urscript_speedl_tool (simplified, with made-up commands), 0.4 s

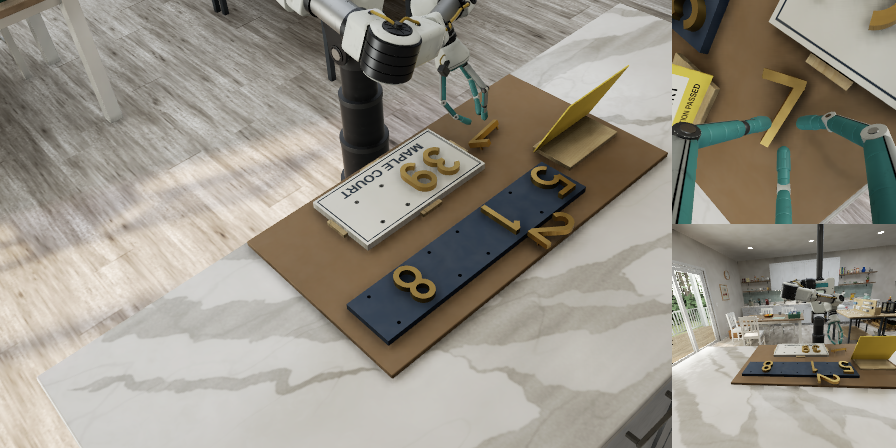R 235 1108 1421, 36 90 -23, -61 41 67, 32, tips 0 -22 199, 19 11 199, -20 11 199. Base. Camera 1177, -7 71 70, 100 10 0

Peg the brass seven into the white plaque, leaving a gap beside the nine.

speedl(in_tool([-0.005, 0.001, 0.003, 0.00, 0.00, 0.00]), a=5)
rq_move(208)
set_thumb([0.000, 0.000, 0.000])
set_index([0.000, 0.000, 0.000])
set_middle([0.000, 0.000, 0.000])
set_base([0.000, 0.000, 0.000])
